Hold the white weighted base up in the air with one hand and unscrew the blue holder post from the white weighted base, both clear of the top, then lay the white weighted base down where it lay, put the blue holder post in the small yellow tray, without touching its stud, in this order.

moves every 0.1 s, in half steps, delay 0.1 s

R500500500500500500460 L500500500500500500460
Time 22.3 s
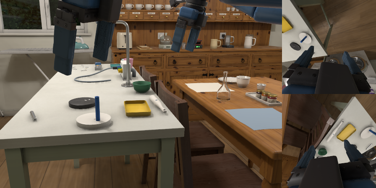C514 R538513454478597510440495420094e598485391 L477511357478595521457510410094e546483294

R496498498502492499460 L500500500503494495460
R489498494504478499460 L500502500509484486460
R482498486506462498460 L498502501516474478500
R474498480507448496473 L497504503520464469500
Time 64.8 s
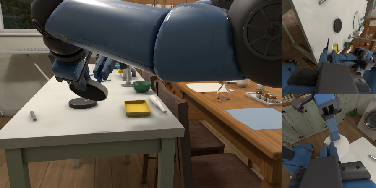C514 R477524401478554419403484516011e557478407 L468528396498565576523427564015e532495302

R507498502523426565500
R507498502520436557500
R505496503514454541500
R504496502507478520500
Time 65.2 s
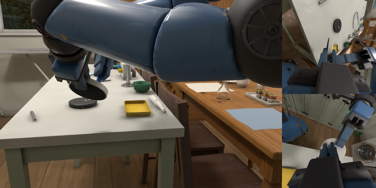C514 R478525402495562421428443460011e548466409 L468528396498565576523426563015e532495302

hold
hold
hold
R500498500499504496512
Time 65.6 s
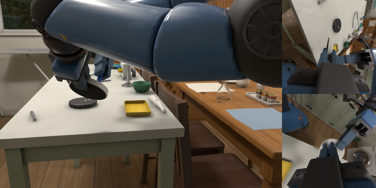C514 R478524402497564423437439452011e547466409 L468528396498565576523426563015e532495302

R500496500496512490500
R500496500490530474500
R500496497484548458500
R499496496481564445500
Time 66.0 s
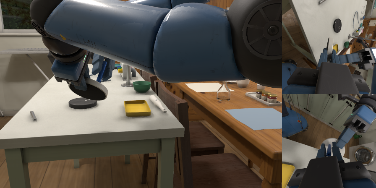C514 R478524402495561421426444462023e548466410 L468528396498565576523426563015e532495302

R497498497479574436500
R497498497476578433500
R497498497476580433500
R497498500475578432500
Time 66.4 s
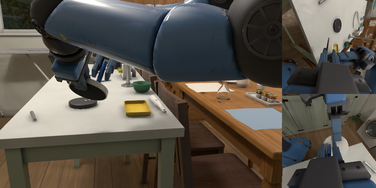C514 R477524402478554419403484516023e557478407 L468528396498565576523426563015e532495302

R497498500475578432500
R497500500476578430500
R497502500476580430500
R498502501476580433500
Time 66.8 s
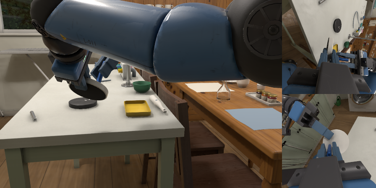C514 R476524402460557428434537566023e567489401 L468528396498565576523426563015e532495302

R501502502476578433500
R503502503475578432500
R501502504475578432500
R503502503475580432500
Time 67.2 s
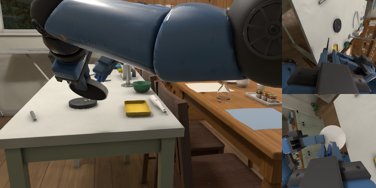C514 R476525403453568444507566574023e572494396 L468528396498565576523426563015e532495302

R504502502476582430500
R506502500475582429500
R506500500475582429500
R506500500476582428500
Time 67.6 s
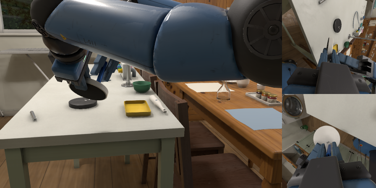C514 R476526404462582456577554534023e569493394 L468528396498565576523426563015e532495302

R507500499475582429500
R509498498475582429500
R509498498475582429500
R507496496475582429500
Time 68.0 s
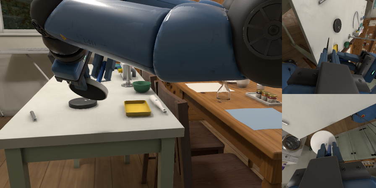C514 R477527404483588457596504471023e560486396 L468528396498565576523426563015e532495302

R507496496476582428500
R506494495476582428500
R505494493475584429500
R503494495477578435500
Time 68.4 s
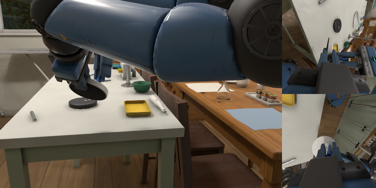C514 R478526403499585447557457430023e551475401 L468528396498565576523426563015e532495302

R503494497482564444500
R503494497487546461500
R503496497494522481500
hold
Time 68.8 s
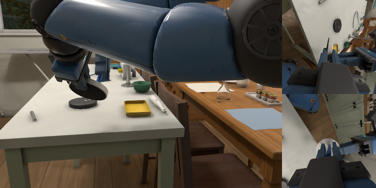C514 R478525402503573432486433427023e547467406 L468528396498565576523426563015e532495302

hold
hold
R500498500501496504477
R500498500504488510500
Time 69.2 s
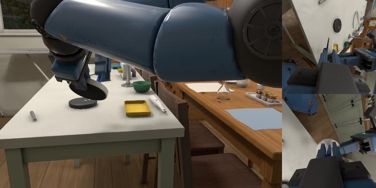C514 R479525402503572431483433428023e546467406 L468528396498565576523426563015e532495302

R503500500510470526500
R503500500514452543500
R501500502519434558500
R500500503523424568500
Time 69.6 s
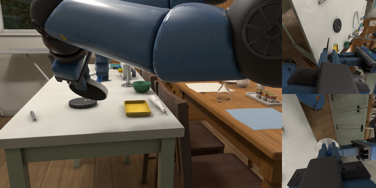C514 R478526403503578437512437423012e548470404 L468528396498565576523426564015e532495302

R500502503525418571500
R498502501525418571500
R498500501525418571500
R496498501525418571500
